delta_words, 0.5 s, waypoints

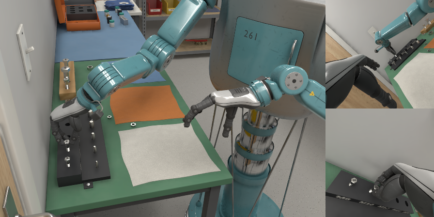R -247 541 681, -6 100 0, -99 -6 9, 6, tips 15 35 124, 22 59 126, 4 52 125. L 128 447 632, -41 91 -6, 90 42 15, 96, tips 15 12 123, 21 -106 124, 4 -106 125. Base. Camera 1430, 2 53 85, 100 -4 0

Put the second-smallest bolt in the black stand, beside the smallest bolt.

R right 0 tipright 1 open 8t500496500i500503500m500505500 L right 0 B499500500
